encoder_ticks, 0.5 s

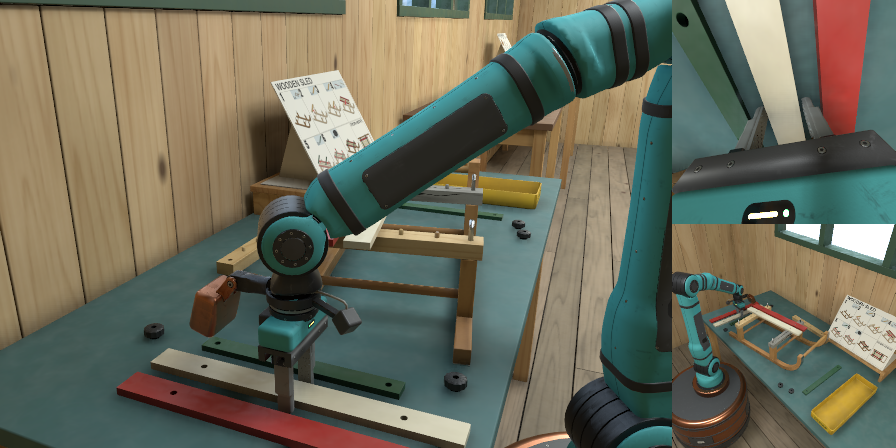R joints -22 -4 127 0 57 29, 516 185 12, 0 0 -100, 11 99 0, 49. Camera 275 813 482, 27 -91 -33, -96 -28 0
1796,2003,3490,2046,2698,2376,49

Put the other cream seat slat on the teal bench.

1799,1973,3445,2046,2774,2389,49
